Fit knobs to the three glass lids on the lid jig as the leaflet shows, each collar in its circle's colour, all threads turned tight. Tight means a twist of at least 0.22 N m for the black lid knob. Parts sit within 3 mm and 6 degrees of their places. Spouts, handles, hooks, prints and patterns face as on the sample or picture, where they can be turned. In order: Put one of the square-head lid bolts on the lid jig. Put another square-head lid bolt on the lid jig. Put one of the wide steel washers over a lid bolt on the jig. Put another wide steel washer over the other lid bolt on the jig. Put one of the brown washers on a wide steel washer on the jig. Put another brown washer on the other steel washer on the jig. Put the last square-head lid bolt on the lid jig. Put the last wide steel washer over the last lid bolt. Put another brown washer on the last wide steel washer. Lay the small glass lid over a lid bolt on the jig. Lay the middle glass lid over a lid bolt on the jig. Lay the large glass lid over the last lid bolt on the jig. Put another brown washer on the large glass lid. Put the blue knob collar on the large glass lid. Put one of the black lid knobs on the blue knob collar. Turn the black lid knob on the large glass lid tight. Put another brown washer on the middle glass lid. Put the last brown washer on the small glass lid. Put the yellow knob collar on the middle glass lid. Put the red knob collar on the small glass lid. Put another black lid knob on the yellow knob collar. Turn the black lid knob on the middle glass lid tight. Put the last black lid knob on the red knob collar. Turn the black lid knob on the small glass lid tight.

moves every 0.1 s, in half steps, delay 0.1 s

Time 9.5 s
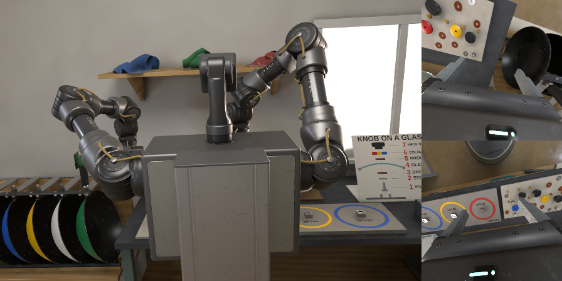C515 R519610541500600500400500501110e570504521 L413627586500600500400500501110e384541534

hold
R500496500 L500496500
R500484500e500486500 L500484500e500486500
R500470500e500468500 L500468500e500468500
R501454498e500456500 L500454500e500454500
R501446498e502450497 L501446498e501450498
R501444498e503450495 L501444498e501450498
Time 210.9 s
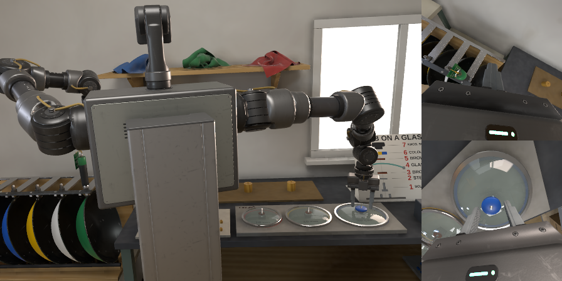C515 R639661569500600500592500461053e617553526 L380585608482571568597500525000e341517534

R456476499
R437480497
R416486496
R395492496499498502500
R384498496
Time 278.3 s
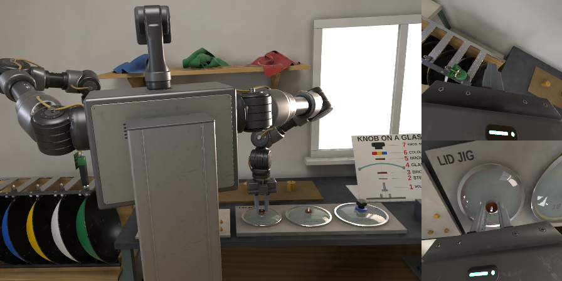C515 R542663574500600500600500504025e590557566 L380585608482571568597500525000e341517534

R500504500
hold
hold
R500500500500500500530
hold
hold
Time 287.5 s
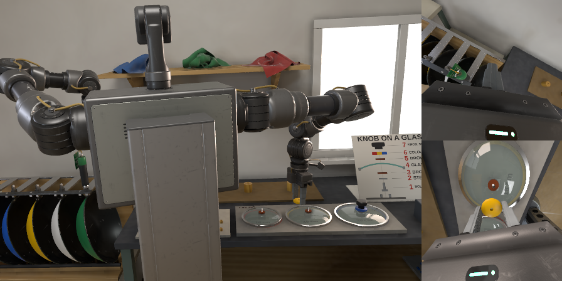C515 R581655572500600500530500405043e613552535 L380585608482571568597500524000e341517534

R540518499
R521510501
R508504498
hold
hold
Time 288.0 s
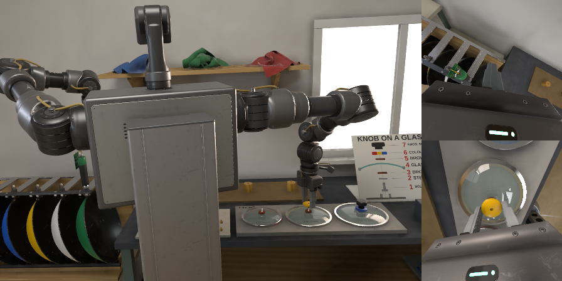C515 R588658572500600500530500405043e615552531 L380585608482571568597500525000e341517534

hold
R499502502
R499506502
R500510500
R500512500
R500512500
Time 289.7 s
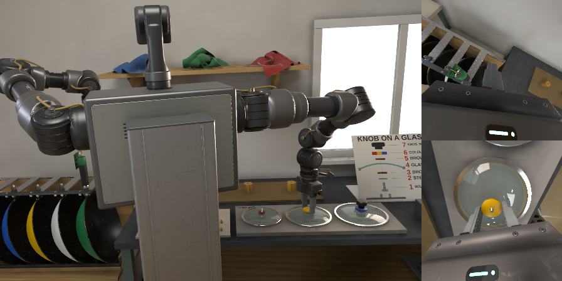C515 R588664572500600500530500405043e614553534 L380585608482571568597500525000e341517534

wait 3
R500498500
hold
hold
R500492500
R500484500
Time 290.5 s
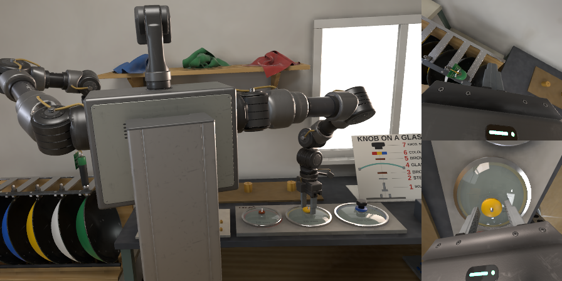C515 R588664572500600500530500405055e614553534 L380585608482571568597500525000e341517534

R500472500
R498464499
R487458499
R471458501
R451464504
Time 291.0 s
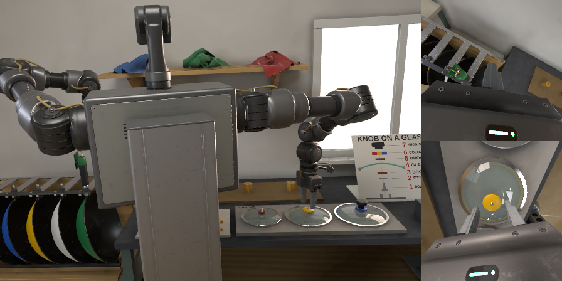C515 R587657572500600500530500405055e615552531 L380585608482571568597500525000e341517534

R434474505
R412486508
R397494509e464502576
R387498510e451502590
R383498509e440502597
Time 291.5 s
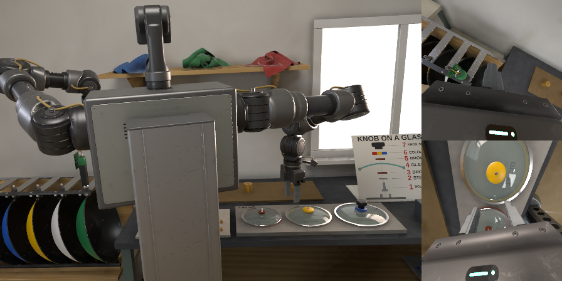C515 R570651573500600500530500405055e610552541 L380585608482571568597500525000e341517534

R383500509e430506598
R383500509e421506597
R383500509
R384500508
R383500509
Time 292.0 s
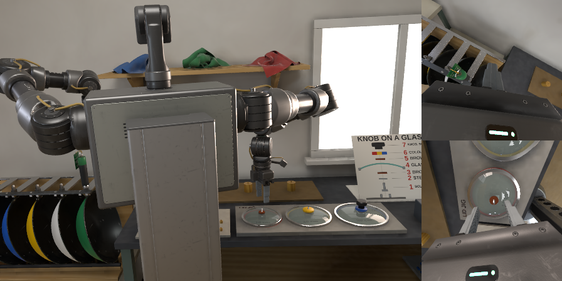C515 R541651576501600500530500405055e593553565 L380585608482571568597500525000e341517534

R383500509
R383500509e390508567
R384500508e385504560
R385502509e384506550
R385506509e385510541
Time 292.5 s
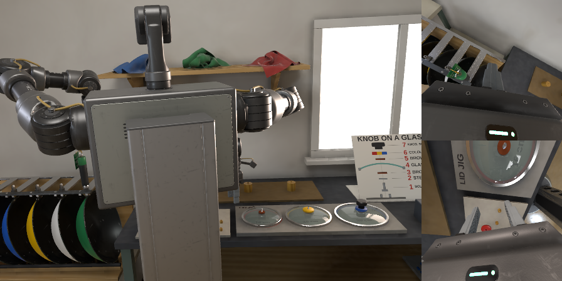C515 R512651578500600500530500405055e566556583 L380585608482571568597500525000e341517534

R390516509e391516531
R395526508
R410532507
R427532505
R446528505
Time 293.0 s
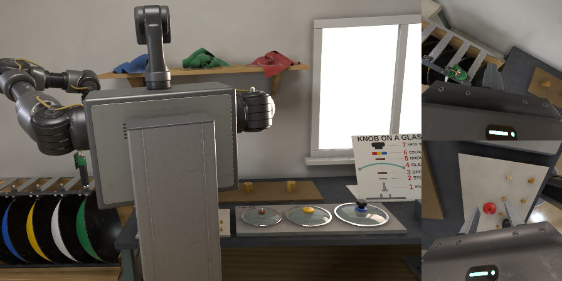C515 R485656581501600499530499405055e539560590 L380585608482571568597500525000e341517534

R463522504
R482514503
hold
hold
hold
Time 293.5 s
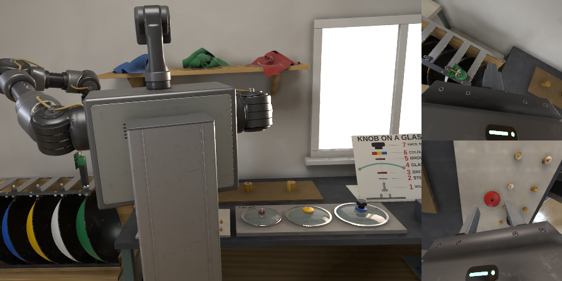C515 R477661582500600500530500405055e530565590 L380585608482571568597500525000e341517534

hold
R501518498
R502536497
R502550497
R501548498
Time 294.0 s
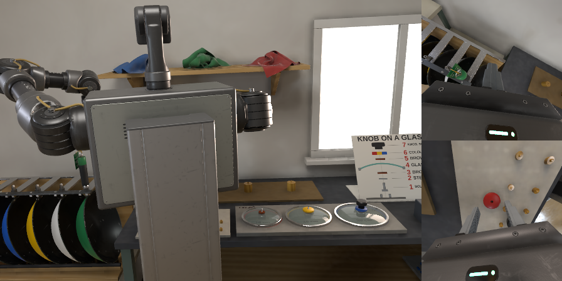C515 R477664581500600500530500405055e530567590 L380585608482571568597500525000e341517534

R500538500
R500524500
R500510500
hold
hold
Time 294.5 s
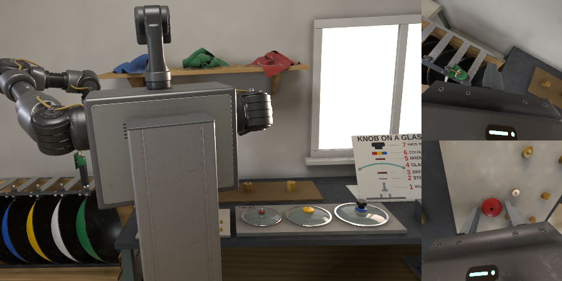C515 R477672581500600500530500405055e529573589 L380585608482571568597500525000e341517534

R500500500500500500484
hold
hold
hold
hold
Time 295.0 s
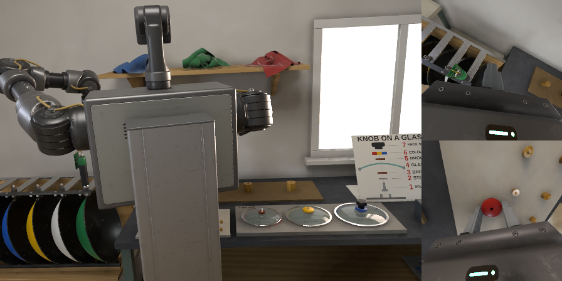C515 R477672581500600500530500405043e529573589 L380585608482571568597500525000e341517534

hold
R500488500
R500472500e499476506
R500452500e504462509
R503438499e510454511
R513430498e518452509
R527428498e531450507
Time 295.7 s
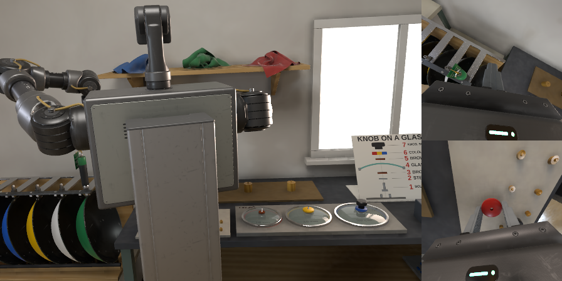C515 R477664581500600500530500405043e530567590 L380585608482571568597500525000e341517534

R545440494e549452504
R565454492
R585472490
R600486488
R609498488
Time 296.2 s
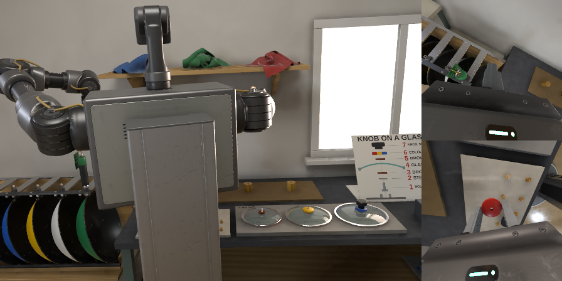C515 R490650580500600500530500405043e544556590 L380585608483571568597500524000e341517534

R614500489
R614504489
R612508488
R610516487e605498441
R608522487
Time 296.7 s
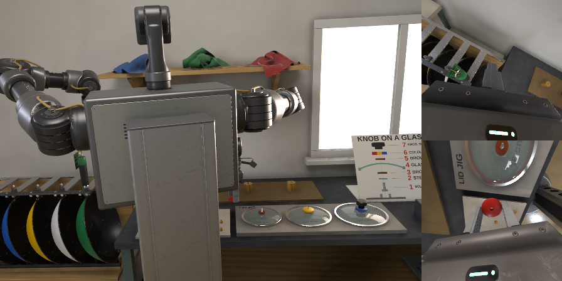C515 R517651577500600500530500405043e572556580 L380585608483571568597500524000e341517534

R594524491
R577526492
R557522494
R543518495
R523510497
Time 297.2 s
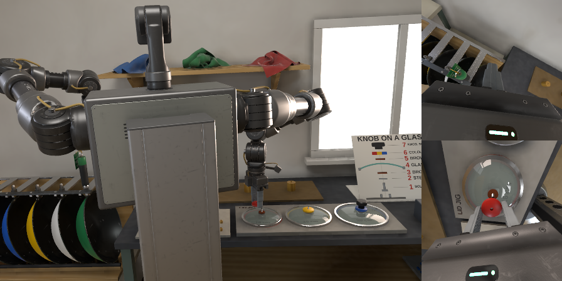C515 R539657574500600500530500405043e591557566 L380585608482571568597500524000e341517534

hold
hold
R497500501
hold
R500502500
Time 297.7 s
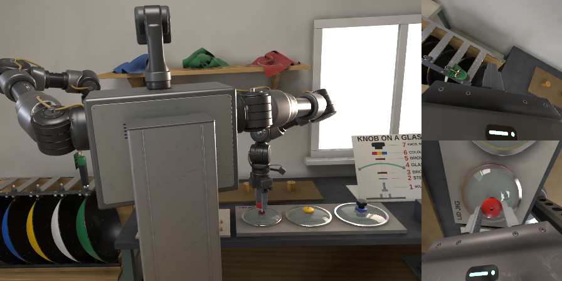C515 R542658574500600500530500405043e593558564 L380585608482571568597500525000e341517534

R500506500
R500510500
R500512500
R500512500
R500512500
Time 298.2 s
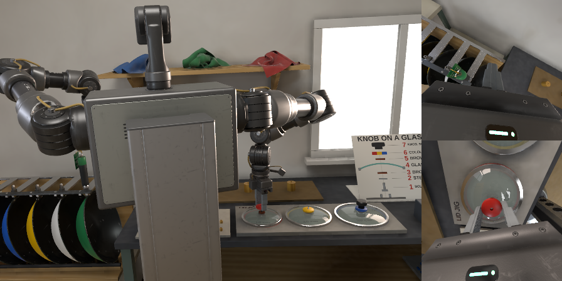C515 R542660574500600500530500405043e593559564 L380585608482571568597500525000e341517534

R500512500
R500512500
R498512499
R498512499
R500508500
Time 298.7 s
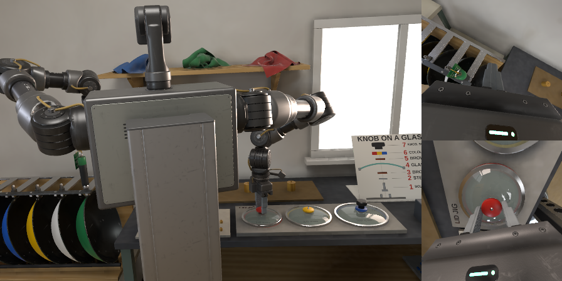C515 R542663574500600500530500405043e592560564 L380585608482571568597500524000e341517534

R500504500
hold
hold
R500500500500500500510
hold
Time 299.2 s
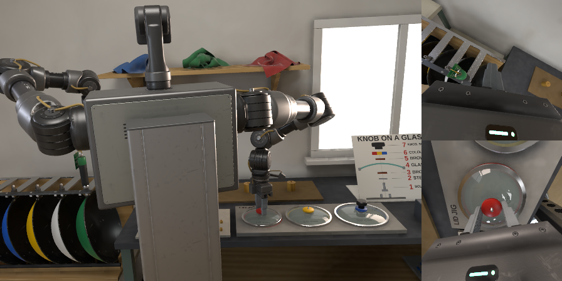C515 R542664574500600500530500405043e592561564 L380585608482571568597500525000e341517534

hold
hold
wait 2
R498496499
R498488499
R500478500
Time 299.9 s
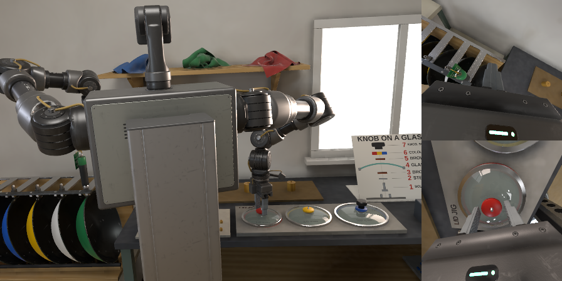C515 R541664574500600500530500405053e592561564 L380585608482571568597500525000e341517534

R500468500
R494462499500498500500e500474504
R481458496500494500500
R463460496500486500500
R441468493500480500500
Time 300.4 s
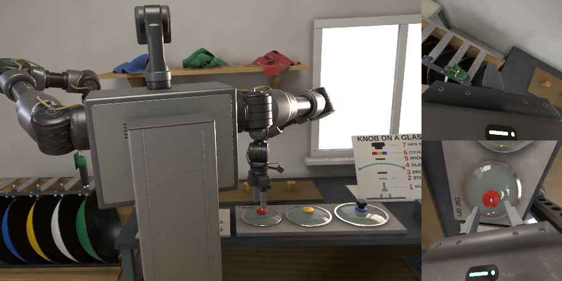C515 R539655574500600500532500405053e592556565 L380585608482571568597500525000e341517534

R421478492500472500500
R402490488500466500500
R389496487500460500500
R385500485500460500500e376508568
R384500484500458500500e368504561
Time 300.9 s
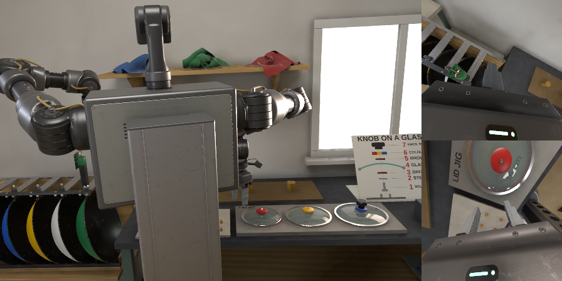C515 R517651572500600500557500418053e575556578 L380585608482571568597500525000e341517534

R384500484500458500500
R384500487500460500500
R384504487500460500500e366498530
R387510486500460500500e367492521
R390520486500460500500e373500510
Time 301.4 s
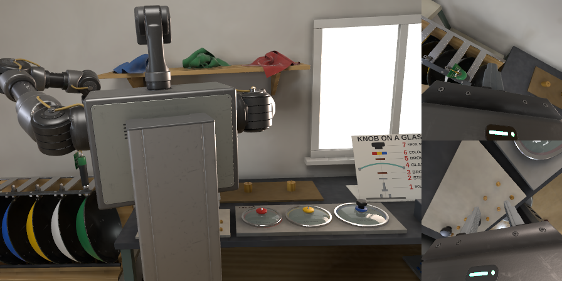C515 R489652568500600500582500442053e542558590 L380585608482571568597500525000e341517534

R400528487499464502500e393516499
R416530489499470502500
R434530493500476500500
R452528495500482500500
R470520496502488501500
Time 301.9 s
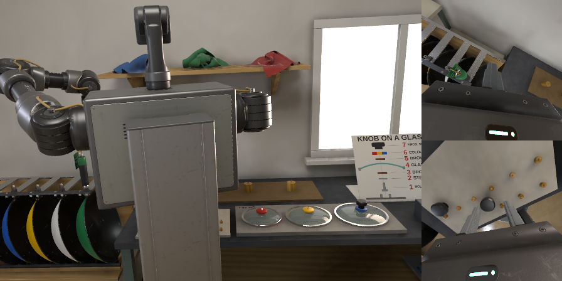C515 R467659566501600500594499466053e516561591 L380585608482571568597500525000e341517534

R488510497
hold
hold
hold
hold
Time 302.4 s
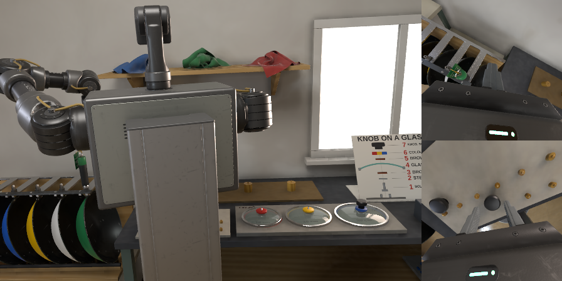C515 R464661565500600501595500470053e512563590 L380585608482571568597500525000e341517534

hold
R500512500500500500497
R500526500500500500497
R501532498
R501528498
R500522500
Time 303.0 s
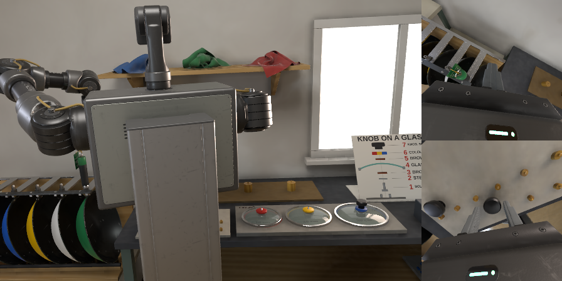C515 R464666565500600500595500470050e512567589 L380585608482571568597500525000e341517534

R500516500
hold
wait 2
R500500500500500500460
R500500500500500500460
R500500500500500500460
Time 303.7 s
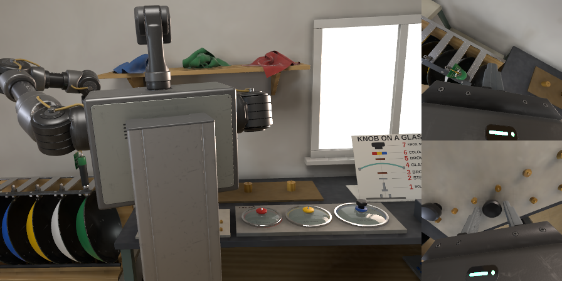C515 R464668565500600500595500470050e512569588 L380585608482571568597500525000e341517534

hold
R500500500500500500461
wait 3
R500486500
R500470500
R500450500
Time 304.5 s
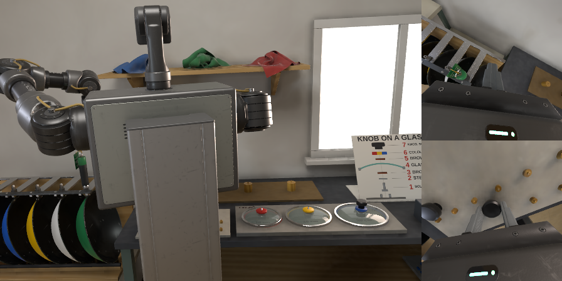C515 R464668565500600500595500470038e512568589 L380585608482571568597500525000e341517534

R503440499
R513430501500498500500e514444511
R530430501498492499500e528438512
R547440503498486499500e547446512
R565456504498482499500e560456508
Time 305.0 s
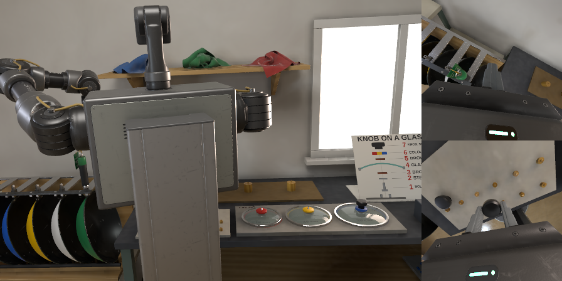C515 R467653565500600501596500472038e515557591 L380585608483571568597500525000e341517534

R587474506500476500500
R604488506500472500500
R613496507500468500500
R617500507500466500500
R615500506500468500500
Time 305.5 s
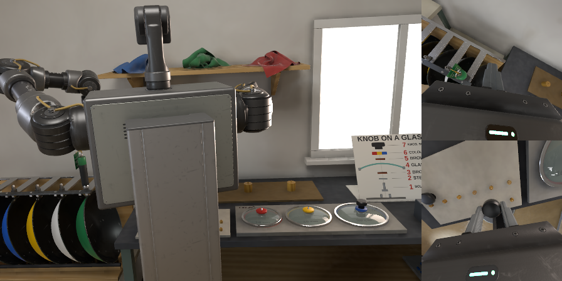C515 R489646567500600500600500493038e537550591 L380585608483571568597500524000e341517534

R615500506498468499500
R615500506501468498500e626490456
R615500506501466498500
R617500507500466500500
R617500507500466500500
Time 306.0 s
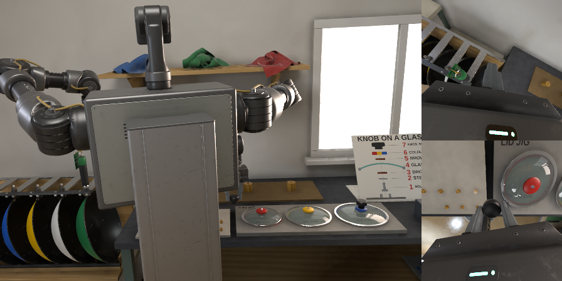C515 R517646568500600500598500521038e569549582 L380585608483571568597500524000e341517534

R617500507500468500500
R615500506501468498500
R614498508501466498500
R614500508500466500500e585496397
R616502509500466500500e575494398
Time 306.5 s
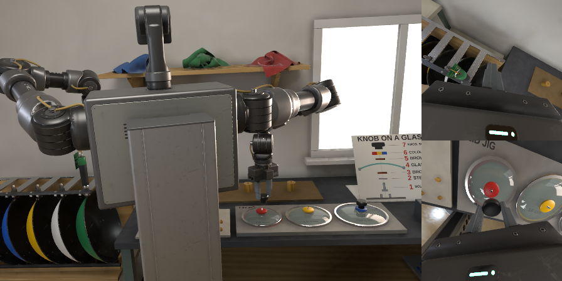C515 R546646570500600500588500547038e599549559 L380585608483571568597500524000e341517534

R614508508500466500500
R611514505501468498500
R608522506501470498500
R595524505501472498500
R578524507501476498500
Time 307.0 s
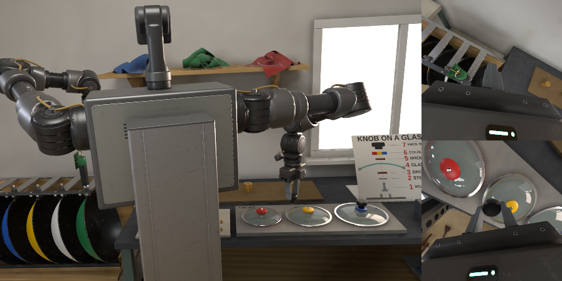C515 R577650571500600500570500571038e614550533 L380585608482571568597500524000e341517534

R556522503500482500500
R538518502500488500500
R521510501
hold
hold
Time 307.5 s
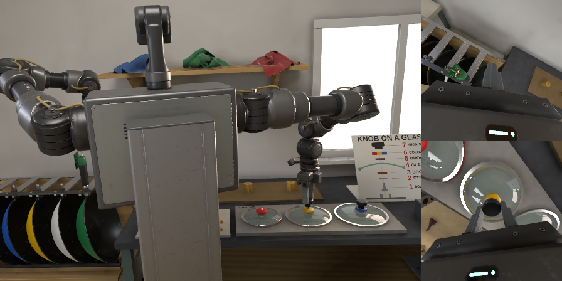C515 R588654572500600500562500579038e616551529 L380585608482571568597500525000e341517534

hold
R500500500
R503504499
R504506498
R502508497
R499508497
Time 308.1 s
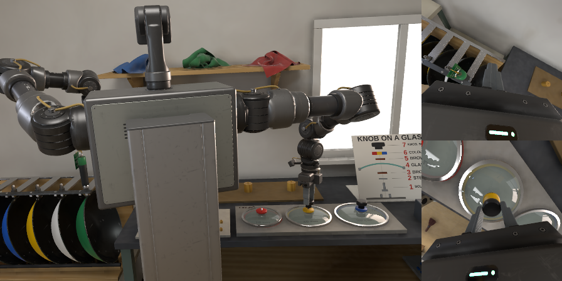C515 R588655572500600500562500579038e616551529 L380585608482571568597500525000e341517534

R498508499
R500506500
R500500500
hold
hold
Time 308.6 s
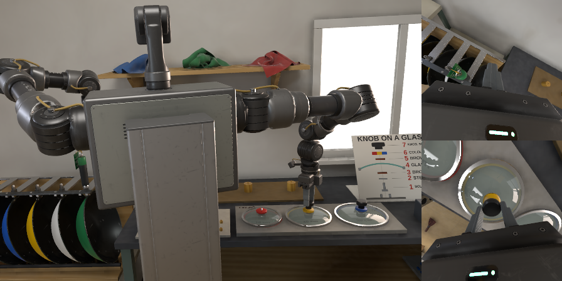C515 R588656572500600500562500579038e615551530 L380585608482571568597500525000e341517534

hold
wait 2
R500500500500522500500
R500502500500550500500
R500502500500582500500
R500502500500604500500
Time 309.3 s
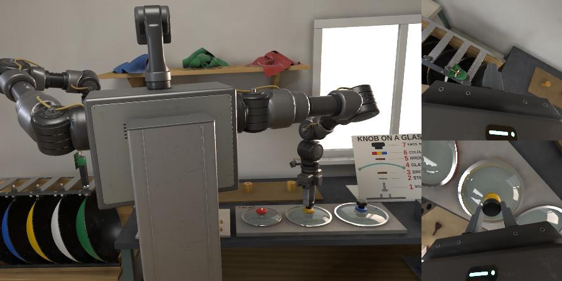C515 R588656572500600500573500569038e615551530 L380585608482571568597500525000e341517534

R500502500500618500500
R500502500500620500500
R500502500500620500500
R500502500500622500500
R500502500500624500500
